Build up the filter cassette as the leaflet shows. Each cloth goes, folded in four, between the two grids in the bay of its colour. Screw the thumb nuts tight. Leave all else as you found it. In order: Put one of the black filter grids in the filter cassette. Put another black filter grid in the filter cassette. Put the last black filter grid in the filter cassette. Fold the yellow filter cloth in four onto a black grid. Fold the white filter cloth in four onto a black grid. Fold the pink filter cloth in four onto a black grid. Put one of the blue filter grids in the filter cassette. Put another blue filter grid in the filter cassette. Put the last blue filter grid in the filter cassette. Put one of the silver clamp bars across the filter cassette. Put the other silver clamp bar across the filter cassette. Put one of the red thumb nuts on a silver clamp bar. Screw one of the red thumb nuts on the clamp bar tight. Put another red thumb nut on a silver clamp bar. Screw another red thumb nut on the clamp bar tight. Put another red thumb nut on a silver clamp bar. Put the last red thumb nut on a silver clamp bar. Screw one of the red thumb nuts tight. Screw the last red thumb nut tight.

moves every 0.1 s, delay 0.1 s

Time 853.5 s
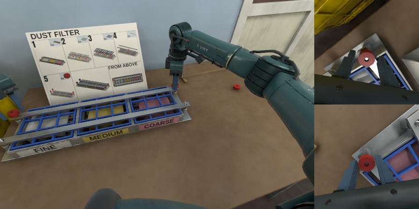C543 R523596390500600500481500402041e568548331 L374597349500600500554500584045e388542276 E483543

hold
hold
R500500500500500500467
hold
hold
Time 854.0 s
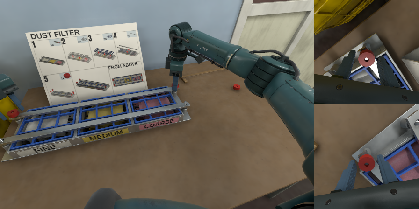C543 R523596390500600500481500402037e568548331 L374597349500600500554500584045e388542276 E483543

hold
hold
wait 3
R500500500500503500500
R500500500500506500500
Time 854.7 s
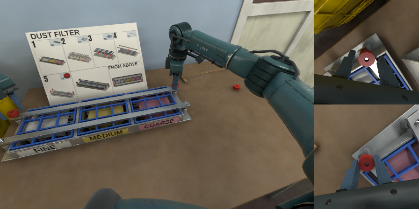C543 R523596390500600500480500402030e568548331 L374597349500600500554500584045e388542276 E483543

R500500500500508500500
R500500500500508500500
R500500500500507500500
R500500500500507500500
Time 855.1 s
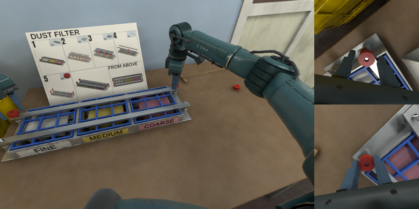C543 R523596390500600500469500405029e568548331 L374597349500600500554500584045e388542276 E483543

R500500500500508500500
R500500500500508500500
R500500500500506500500
hold
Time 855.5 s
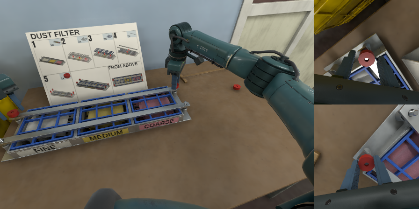C543 R523596390500600500463500407029e568548331 L374597349500600500554500584045e388542276 E483543

hold
R500500500500503500517
hold
hold
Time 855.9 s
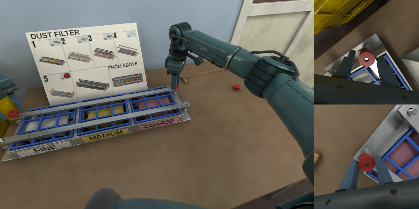C543 R523596390500600500461500408041e568548331 L374597349500600500554500584045e388542276 E483543

hold
hold
hold
R500495500500495500500 L500495500
R500490500500491500500 L500489500500500500503
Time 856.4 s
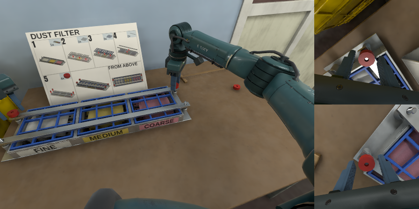C543 R523596390500600500460500408046e568548331 L374597349500600500554500584045e388542276 E483543

R500487500500490500503 L500486500
R500489500499491500500 L500488500
R500493500499494500500 L500492500
L500497500
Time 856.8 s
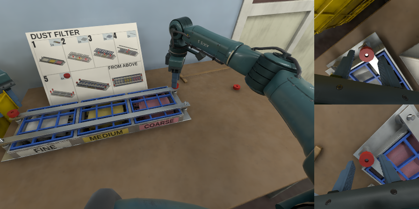C543 R523592390500600499473499404049e568546332 L374592349500600500554500584048e388539276 E483543

hold
hold
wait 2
R500500500500497500500 L501499500500499500500
R500499500500492500500 L503498501
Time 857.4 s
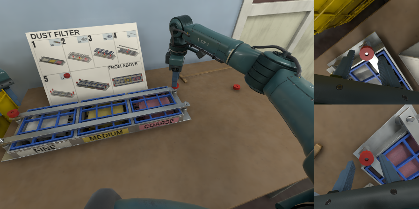C543 R523591390500600499476499403049e568546332 L374592349500600500554500584048e388539276 E483543

R499497499500485500500 L507495501500497500500
R499495499500479500500 L511493502500495500500
R499494498500471500500 L514491502500493500500
R499493498500465500500 L516490503500492500503
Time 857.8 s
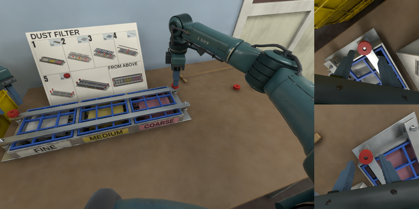C543 R522589390500600499505499400049e568545332 L378589350500600500548500588048e388538276 E483543

R499494497500462500500 L518490503500492500500
R498494497500461500500 L519492504500492500500
R498495498500460501500 L520496504500492499500
R498496498500460501500 L520498504500492499500
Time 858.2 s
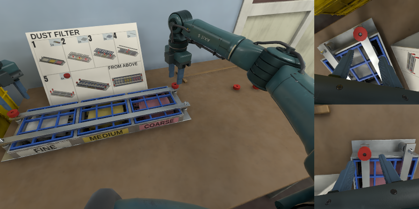C543 R522587389500600500558500419049e568543332 L386586352500600500537500593051e389537277 E483543

R499498498500460500500 L520500504500493500500
R499499498500460500500 L521500505500493500500
R498499498500460500500 L521501505499493500500
R498500497500460500500 L521500504499494500500
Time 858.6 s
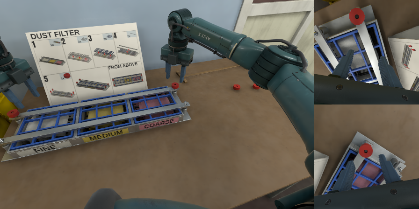C543 R521586388500600500593500464049e569542332 L394586354500600500527500596051e391537279 E483543

R499500497500460500500 L521500504500494500500
R499500498500461500500 L520500504500493500500
R499499498500460501500 L521500505500493500500
R498499498500460501500 L521500505500494500500
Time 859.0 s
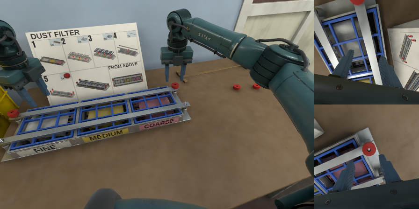C543 R520586387500600500598500521049e570542332 L403586356500600500517500598051e394537281 E483543

R499499498500460500500 L521500505500494500500
R499500498500460500500 L522500505500493500500
R499500498500460500500 L522500505500493500500
R499500498500460500500 L522500505500494500500
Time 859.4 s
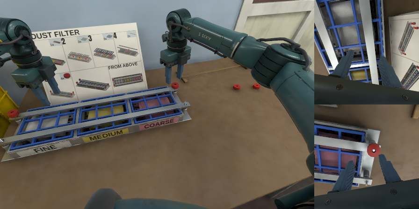C543 R520586386500600500570500571049e570541332 L412586358500600500508500600051e398538284 E483543

R498499498500460500500 L521500505500494500500
R498500498499461500500 L522500505500493500500
R499500498499460500500 L522500506500493500500
R499500498500460501500 L523500506500493500500
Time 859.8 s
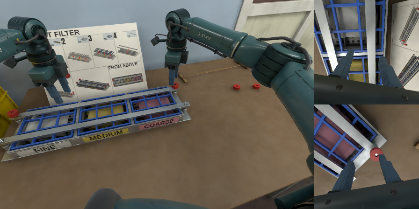C543 R519586385501600499519501598049e570541332 L422586360500600500498500600051e402538288 E483543

R499499498500460501500 L522500506500494500500
R498499497500460500500 L523500505500494500500
R498500497500460500500 L523500506500493500500
R499500498500460500503 L523500506500493500500
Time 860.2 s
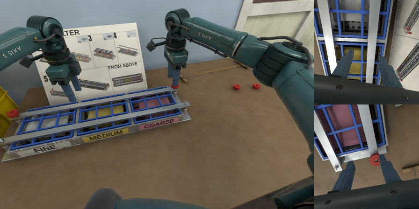C543 R519586384500600500469500595049e570540331 L430586362499600500490500599051e407537290 E483543

R499500498500460500500 L523500506500494500500
R498499498500460500500 L523500506500494499500
R499499498500460500500 L524500506500493500500
R499499498499461500500 L525500506500493500500
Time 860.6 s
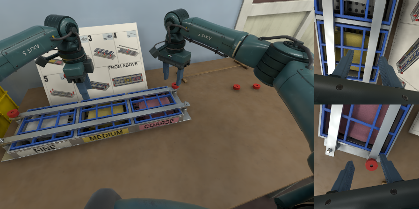C543 R518585383500600500417500556052e571540331 L441586365500600500479500598051e416537295 E483543

R499500498499462500500 L524500506500494500500
R498500498500463501500 L522500506500494500500
R499500498500467501500 L520500506500494500500
R499500498500474500500 L517501505500496500500
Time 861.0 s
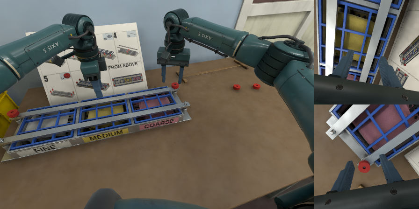C543 R518585383500600500400500507052e571540331 L451586367500600499470501595051e424537298 E483543

R499500499500482500500 L511501503501497500500
R499499500500489500500 L506500502
R500499500500495500500 L502500501
hold
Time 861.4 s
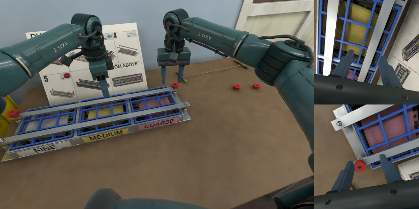C543 R517585382500600500401500488052e571540331 L454586368500600500467500595051e427537298 E483543

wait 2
B500499500
B500496499
B500493498
L501500500 B501490498
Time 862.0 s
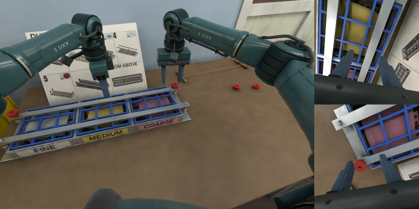C543 R518585382500600500401500488052e572540331 L454586368500600500468500595051e427537299 E483543

B501487498
B501484497
B501482496
B501479495
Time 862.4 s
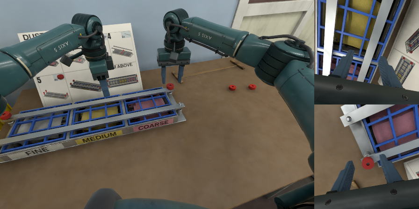C543 R517585382500600500401500488052e572540332 L454586368500600500468500595051e428537299 E483543

B501477495
B501474495
B501472494
B501470494
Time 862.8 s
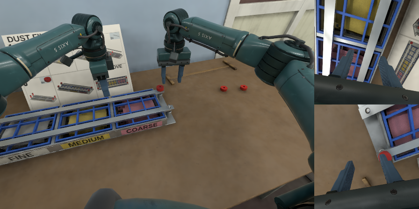C543 R517585382500600500401500488052e573540332 L454586368500600500468500595051e429537299 E483543

B502468493
B502466493
B502465493
B501464493
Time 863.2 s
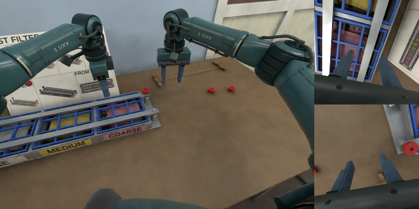C543 R517585382500600500401500488052e573540332 L454586368500600500468500595051e429537299 E483543

B501462492
B502461491
B502460491
B502459492
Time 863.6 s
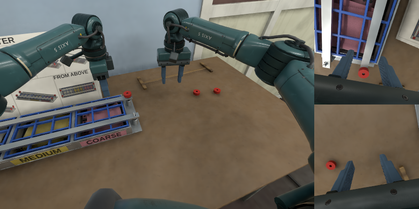C543 R517585382500600500401500488052e573540332 L454586368500600500468500595051e429537299 E483543

B502459492
B502459491
B502459491
B501459491
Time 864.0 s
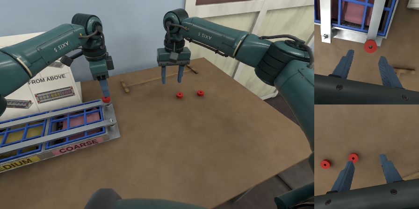C543 R517585382500600500401500488052e571540331 L454586368500600500468500595051e427537298 E483543

B501459492
B502460492
B502461492
B502462492
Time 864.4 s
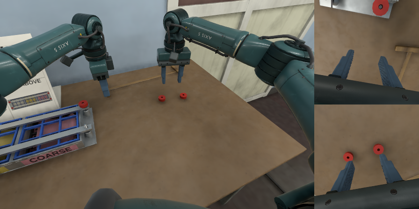C543 R517585382500600500401500488052e573540332 L454586368500600500468500595051e429537299 E483543

B502463492
B502464492
B501466493
B501468494
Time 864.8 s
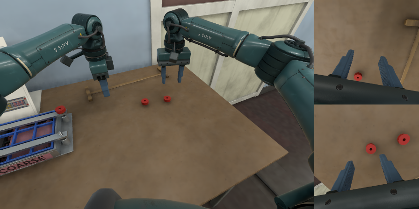C543 R517585382500600500401500488052e573540332 L454586368500600500468500595051e429537299 E483543

B501470494
B501472494
B501474494
B501477495
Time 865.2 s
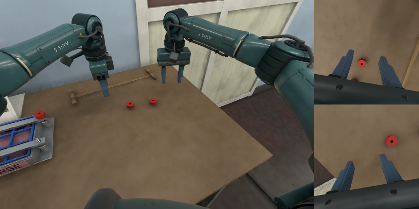C543 R517585382500600500401500488052e573540332 L454586368500600500468500595051e428537299 E483543

R500500500 B501479496
B501482496
B501484496
B501487497
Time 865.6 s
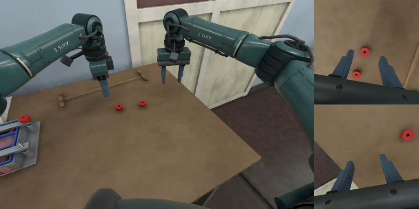C543 R517585382500600500401500488052e571540331 L454586368500600500468500595051e427537298 E483543

B501490498
B501493499
B500496499
hold
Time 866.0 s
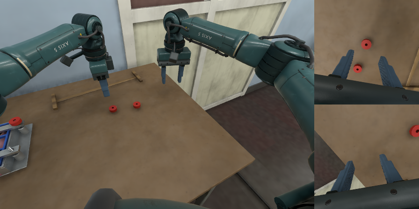C543 R517585382500600500401500488052e571540331 L454586368500600500468500595051e427537298 E483543

hold
hold
hold
hold
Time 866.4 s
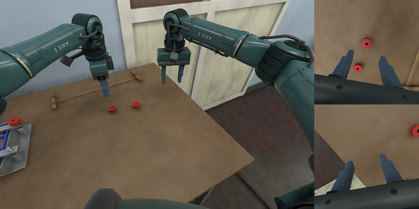C543 R518585382500600500401500488052e571540331 L454586368500600500468500595051e427537298 E483543

L500504500
L501509501500500500497
L501516501
L502521501500501500500
L502525501
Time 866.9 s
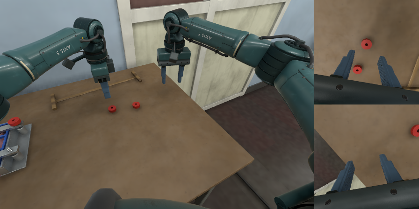C543 R517585382500600500401500488052e571540331 L454591368500600500468500595048e427540298 E483543

L501527501
L500526501
L500525500
L500518500
